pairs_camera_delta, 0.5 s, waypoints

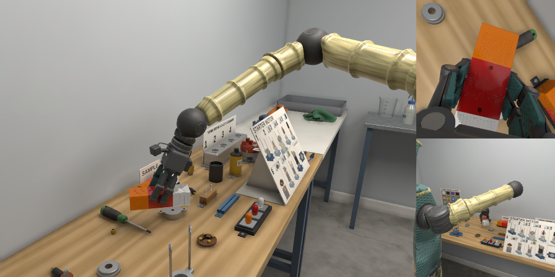R -148 160 978, -44 88 18, -24 -31 92, 56. Camera 1435, 3 -95 -31

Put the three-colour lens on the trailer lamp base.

position x=+181 y=-14 z=+58 rotation rx=+1.0 ry=-33.9 rz=-11.5 grip=-8
